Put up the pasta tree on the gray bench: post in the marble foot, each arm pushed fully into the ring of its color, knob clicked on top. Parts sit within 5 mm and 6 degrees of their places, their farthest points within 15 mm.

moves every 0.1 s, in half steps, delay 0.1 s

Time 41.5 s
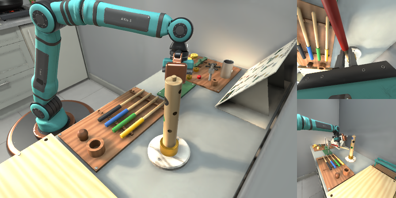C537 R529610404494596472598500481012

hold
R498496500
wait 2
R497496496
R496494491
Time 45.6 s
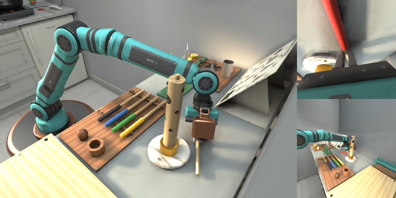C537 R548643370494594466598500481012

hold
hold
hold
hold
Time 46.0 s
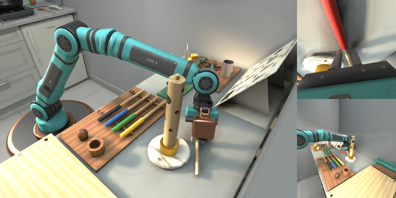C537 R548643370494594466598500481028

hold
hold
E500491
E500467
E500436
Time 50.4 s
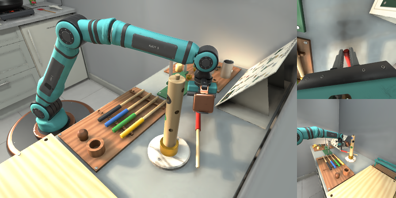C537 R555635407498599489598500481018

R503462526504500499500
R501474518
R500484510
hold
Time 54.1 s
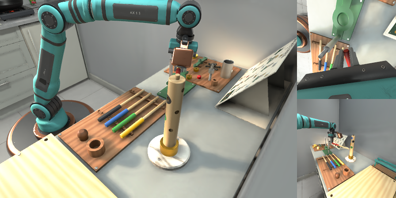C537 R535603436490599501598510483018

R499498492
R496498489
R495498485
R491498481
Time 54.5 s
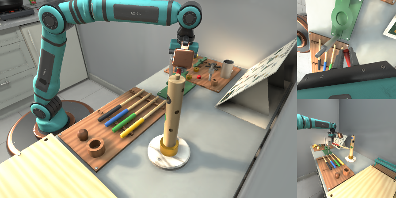C537 R535603435490599501598510483018

R489496482
R490494488
hold
hold
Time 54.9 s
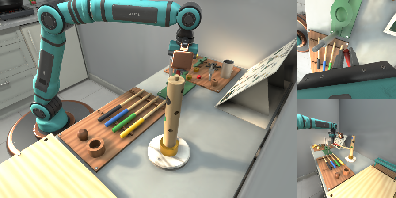C537 R534603432490599501598510483018

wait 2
R495496497500496500500
R495496495500492498500
R495498493502482498500
R494498491503474495500
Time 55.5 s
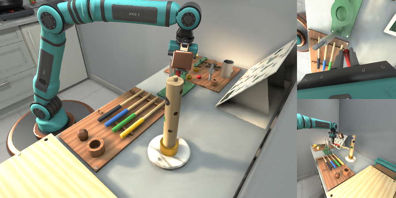C537 R534603432490599501598510484018

R497500490505464495500
R497502490505458493500
R496506490504454492500
R496506490504454490500
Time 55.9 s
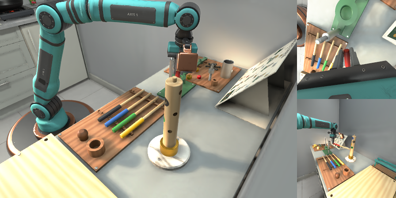C537 R533604431492600502600508501020

R495506490503454490500
R496506487501454490500
R497506487500456490500
R495506486499456489500
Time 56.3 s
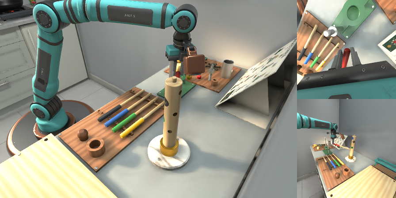C537 R533605430496600504596503526026

R494506485497460490500
R494504483496462490500
R495502482495464491500
R495502479495468493500
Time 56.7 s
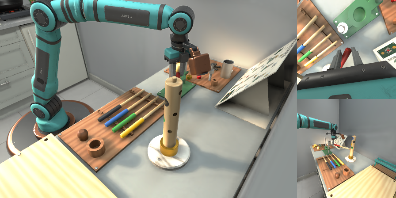C537 R533606429500600503588498547031

R494502478494472494500
R495500475496476495500
R495498475495482497500
R495498474
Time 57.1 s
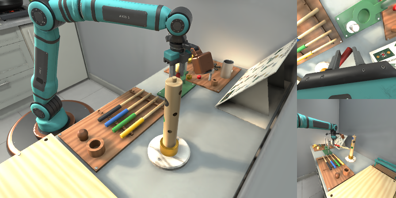C537 R533607429504600504580495559037

R494500472
hold
R493498474
hold
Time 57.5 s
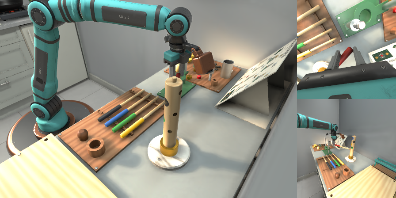C537 R533607428504600504578494562039

hold
hold
hold
hold
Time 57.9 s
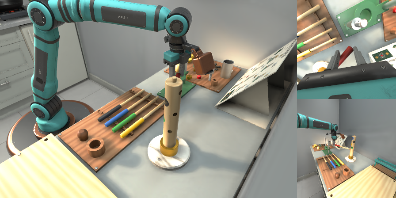C537 R532607428504600505578494562042

hold
R494500475
R494502472
R494502469
R494500469
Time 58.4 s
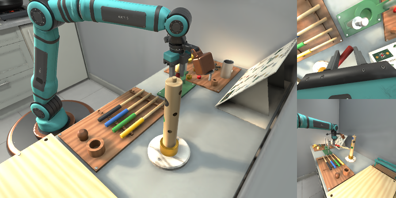C537 R532607427504600505578494562044

hold
hold
hold
hold
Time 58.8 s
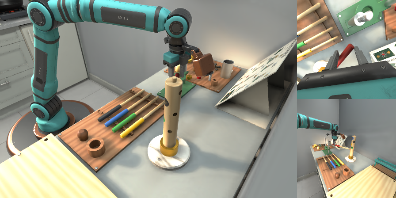C537 R532607426504600504579494561048

R497498485493492499500
R500498490493488499500
R499498494493484499500
R498496499494480498500
R497496500494476498500
R496496499495472496500
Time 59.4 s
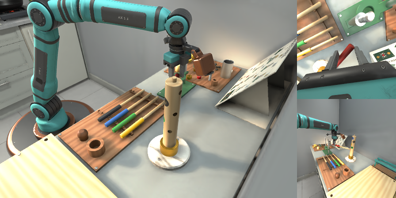C537 R532607426504600504577495564049

R496496499495472496500
R494498497497474497500
R494498494
hold
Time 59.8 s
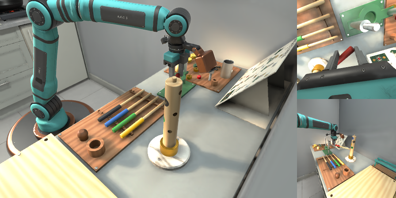C537 R532607427505600503569494573047

hold
hold
hold
hold
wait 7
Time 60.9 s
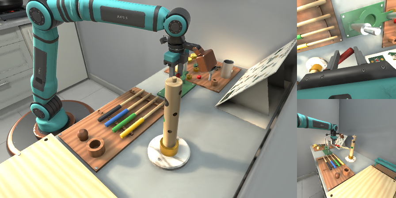C537 R532607428505600504566494575044

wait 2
R495498483496494498500
R496498477494492500500
R495498470494488500500
R493500464494484500500
R492500460492478499500
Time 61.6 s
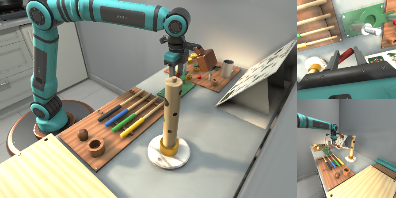C537 R532607428505600504564493577045

R490500456492476499500
R492500460492482499500
R495500472492488499500
hold
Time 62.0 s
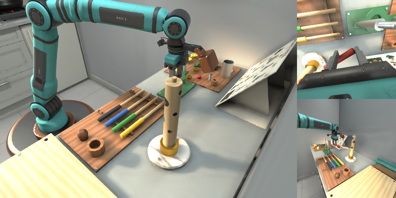C537 R531607424505600505556493582049

R495498482
hold
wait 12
R491498472
R487498463
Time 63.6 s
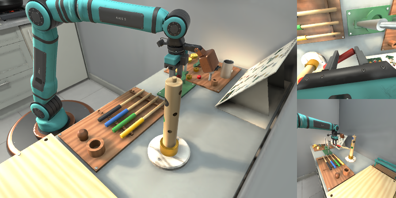C537 R531607424506600504555494583049

R483500449
R482500440
R482502433
R483502430
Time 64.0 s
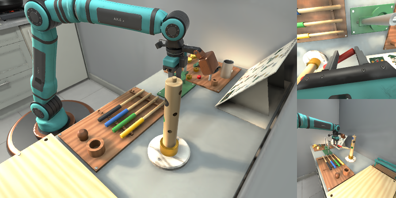C537 R530608420506600504554493584049

R484502427
R483500425
R483500425
R483500425
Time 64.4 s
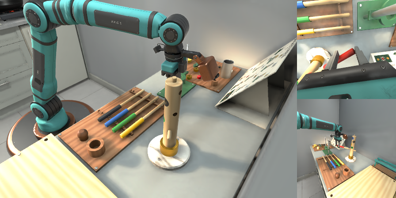C537 R528608410506600504554493584049

R483502425
R486502426
R485502424
R486500426
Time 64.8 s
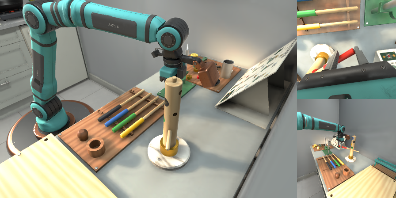C537 R526609400506600504554493584049

R485500429
R487500435
R486500442
R489500450
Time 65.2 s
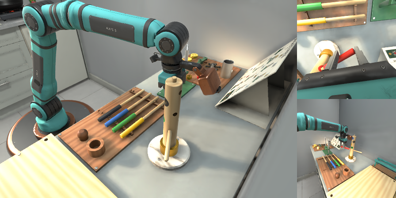C537 R524609392505600504554493584049

R490498454
R490498459
R492498465
hold
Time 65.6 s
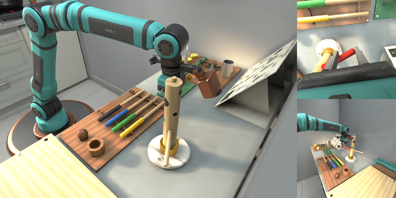C537 R524609389505600505554493584049

hold
hold
hold
hold
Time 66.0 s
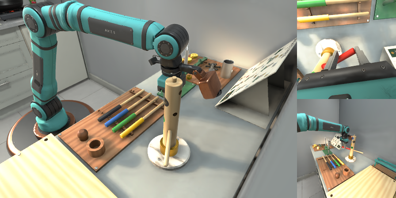C537 R524609389506600505553493584052

hold
hold
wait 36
R495498484491502501516
R496498493
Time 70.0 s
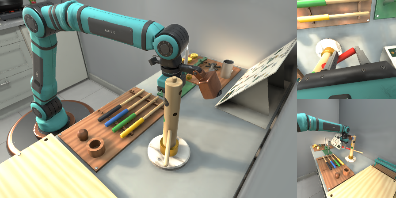C537 R524609388506600505553493584053

R498496501
R499496513
hold
R499496506
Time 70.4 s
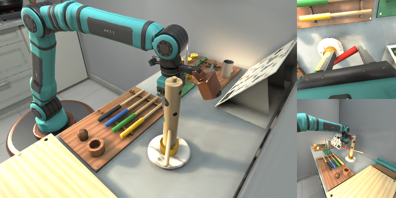C537 R523609387505600502554495584069

hold
R498496501
hold
hold
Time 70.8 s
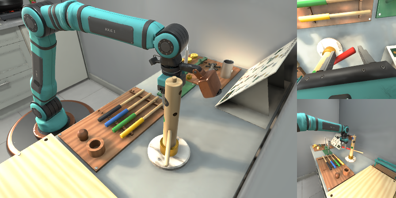C537 R524609388505600501554496584069

hold
E500502
E500519
E500548
E500579
E500596
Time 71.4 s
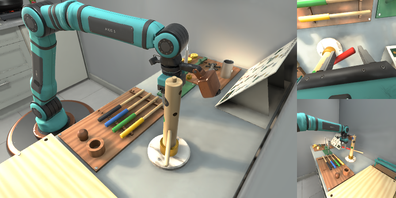C537 R524609388505600501554496584069

E500592
E500566
hold
hold
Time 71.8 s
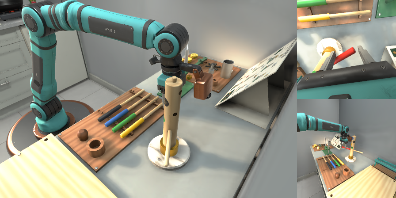C537 R524609388505600501554496584069

hold
hold
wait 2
R491474501
R484450501500498500500
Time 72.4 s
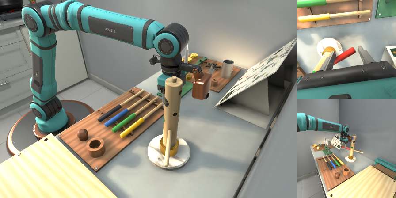C537 R524609388505600501554496584069

R467434500498488497500
R452436502495478492500
R441452503493468488500
R437466503492462486500
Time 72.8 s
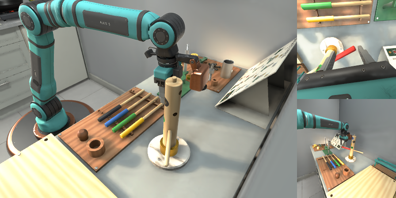C537 R521602388506600501551496586069

R438480502492458484500
R438488503493458483460
R436496504494456483460
R437502505495456483468
